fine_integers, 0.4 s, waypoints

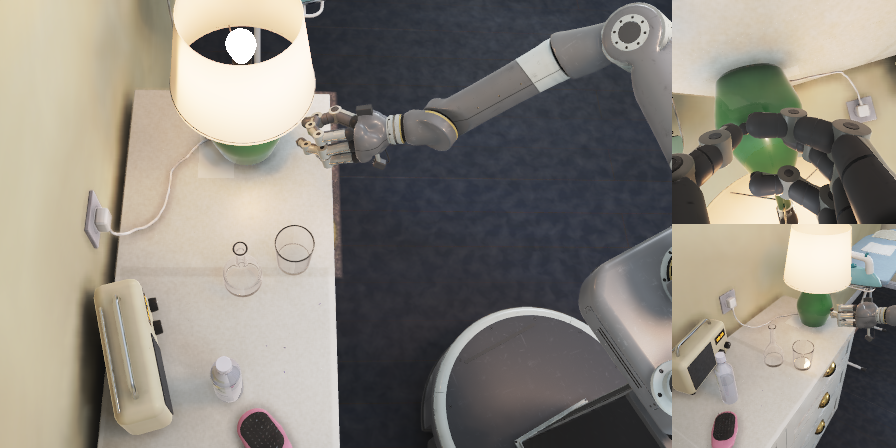R 705 392 115, 49 80 -35, -75 59 30, 42, tips 0 -57 176, 30 -20 143, 0 8 177, -30 -20 143. Camera 33 813 1423, 33 -26 -91, -48 -87 8
70475,39187,11547,-6895,19144,8862,4183,0,-5669,17596,3034,-2031,14331,0,844,17719,-3034,-2030,14332

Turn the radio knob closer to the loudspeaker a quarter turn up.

58948,47357,16537,-8902,18931,7768,4248,0,-5757,17596,3034,-2039,14403,0,884,17702,-3034,-2037,14404
